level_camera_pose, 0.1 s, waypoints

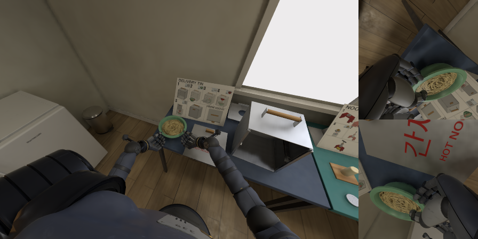R 38 631 438, -69 9 72, 6 100 -6, 20, tips 15 29 124, 21 64 125, 4 65 125, -12 65 121, -28 67 109. L -121 633 427, 59 9 80, 5 -100 7, 21, tips 15 -29 124, 21 -65 126, 4 -65 125, -12 -66 122, -28 -67 109. Base. Head 25 48. Camera 734, 0 75 66, 100 0 0
R509658359431509572506600494020t500500500i500500500m500500500r500500500l500500500 L470658357559509580505400507021t500500500i500500500m500500500r500500500l500500500 B500500500 E500500

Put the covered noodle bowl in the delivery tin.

R507663361431509572507600494021r500501500l500501500 L472664359559509580505400507021i500499500m500499500
